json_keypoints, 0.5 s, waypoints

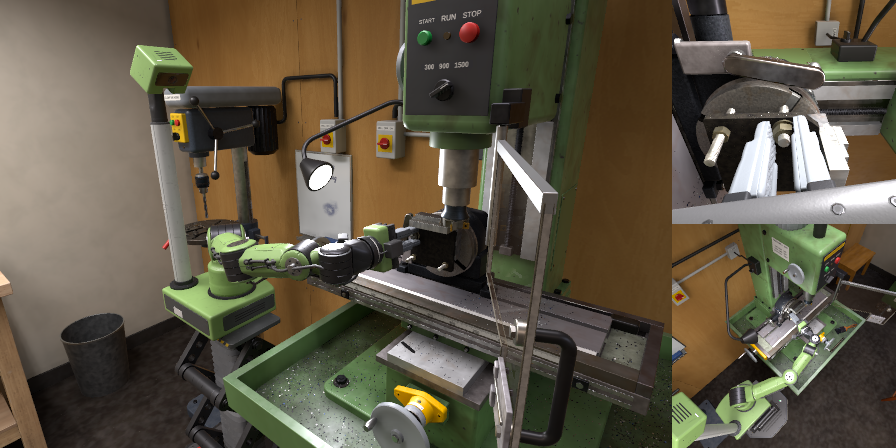R 135 -575 387, 99 -17 1, 2 17 99, 18. Camera -621 -1016 695, 71 63 -30, 66 -75 -2
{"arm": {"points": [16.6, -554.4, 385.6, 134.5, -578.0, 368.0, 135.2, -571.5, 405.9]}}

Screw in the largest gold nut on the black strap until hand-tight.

{"arm": {"points": [16.1, -554.1, 386.3, 134.0, -577.1, 359.7, 134.7, -572.0, 413.9]}}
